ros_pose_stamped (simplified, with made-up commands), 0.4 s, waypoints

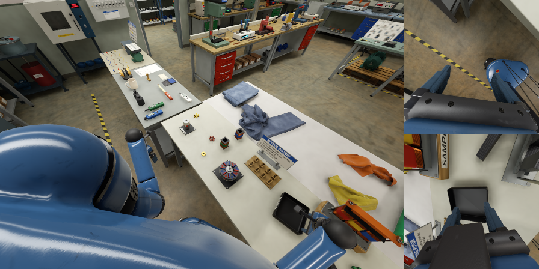R 348 -383 136, 27 -16 -95, -94 16 -30, 56. L 341 496 131, 5 4 -100, -7 -100 -4, 94. Base. Camera 99 31 862, 57 25 -78, 40 -92 0
right_pose: {position: {x: 0.3477, y: -0.3830, z: 0.1355}, orientation: {x: -0.631, y: 0.759, z: -0.152, w: 0.053}}
right_gripper: {position: 0.0563}
left_pose: {position: {x: 0.3415, y: 0.4955, z: 0.1307}, orientation: {x: -0.999, y: 0.037, z: -0.024, w: 0.021}}
left_gripper: {position: 0.0940}
base: {forward: 0.0000, left: 0.0000, turn_left: 0.000}

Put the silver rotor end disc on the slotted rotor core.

right_pose: {position: {x: 0.3092, y: -0.4991, z: 0.1342}, orientation: {x: -0.698, y: 0.691, z: -0.190, w: -0.011}}
left_pose: {position: {x: 0.3419, y: 0.4951, z: 0.1308}, orientation: {x: -0.999, y: 0.037, z: -0.024, w: 0.022}}
base: {forward: 0.0001, left: 0.0001, turn_left: 0.000}
